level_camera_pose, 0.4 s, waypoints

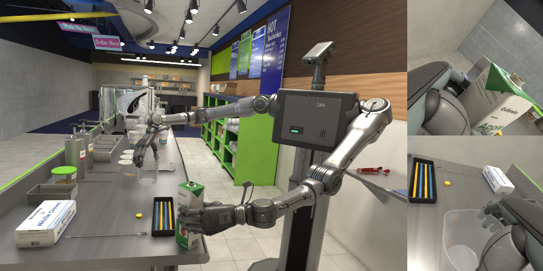R -272 426 1310, 17 98 -11, -44 -2 -90, 114, tips 19 -4 148, 26 133 142, 5 125 150, -14 123 145, -33 122 123. L -17 420 797, -69 25 68, 70 0 71, 61, tips 18 -17 148, 25 -95 149, 5 -96 149, -15 -96 145, -33 -106 130. Camera 559, 1 19 98, 100 -6 0
R432607578517598489456498410114t500500500i500500500m500500500r500500500l500500500 L496605449431525568570500571061t500500500i500500500m500500500r500500500l500500500

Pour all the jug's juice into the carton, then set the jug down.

R432609579517598489455498411101t499518501i500476507m500480501 L496605449431524568570500571046t503463492i500520497m500512498r500504500l500499500
